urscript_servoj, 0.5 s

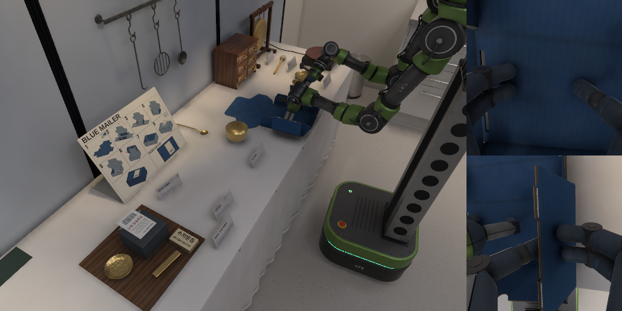R joints -4 1 108 45 -85 89, 540 -101 123, 39 11 -91, 6 -99 -9, 7, tips 0 -2 130, 12 20 130, -12 24 128. L joints -17 12 80 35 -72 99, 560 22 13, 19 3 -98, 2 -100 -2, 60, tips 0 39 137, 12 -37 139, -12 -38 138. Torso joints 618. Base. Camera 264 1371 1006, 30 -68 -67, -91 -41 1
servoj([-0.0664, 0.0131, 1.8873, 0.7834, -1.4879, 1.5467]) # right
rq_move(240) # right
set_thumb([0.000, -0.002, 0.130]) # right
set_index([0.012, 0.020, 0.130]) # right
set_middle([-0.012, 0.024, 0.128]) # right
servoj([-0.2971, 0.2033, 1.3979, 0.6153, -1.2522, 1.7283]) # left
rq_move(134) # left
set_thumb([0.000, 0.039, 0.137]) # left
set_index([0.012, -0.037, 0.139]) # left
set_middle([-0.012, -0.038, 0.138]) # left
set_torso([0.618])
set_base([0.000, 0.000, 0.0000])

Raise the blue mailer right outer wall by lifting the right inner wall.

servoj([-0.0153, 0.0548, 1.9662, 0.8073, -1.6178, 1.6159]) # right
rq_move(176) # right
set_thumb([0.000, -0.023, 0.130]) # right
set_index([0.012, 0.026, 0.131]) # right
set_middle([-0.012, 0.041, 0.138]) # right
servoj([-0.2971, 0.2047, 1.3640, 0.6198, -1.2274, 1.7065]) # left
rq_move(131) # left
set_thumb([0.000, 0.042, 0.138]) # left
set_middle([-0.012, -0.036, 0.140]) # left
set_torso([0.617])
set_base([0.000, 0.000, -0.0002])
